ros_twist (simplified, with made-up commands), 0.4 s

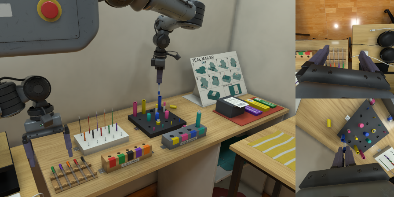R 416 -584 197, 0 0 -100, -88 47 0, 11. L -11 -14 170, -23 -6 -97, 4 100 -7, 94. Base. Camera -661 -22 624, 83 -38 -40, -41 -91 2

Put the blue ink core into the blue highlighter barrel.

right_twist: {linear: {x: 0.011, y: -0.022, z: -0.021}, angular: {x: 0.00, y: -0.01, z: 0.25}}
right_gripper: {position: 0.008}
left_twist: {linear: {x: 0.000, y: 0.000, z: 0.000}, angular: {x: 0.00, y: 0.00, z: 0.00}}
left_gripper: {position: 0.094}
cmd_vel: {linear: {x: 0.000, y: 0.000}, angular: {z: 0.000}}
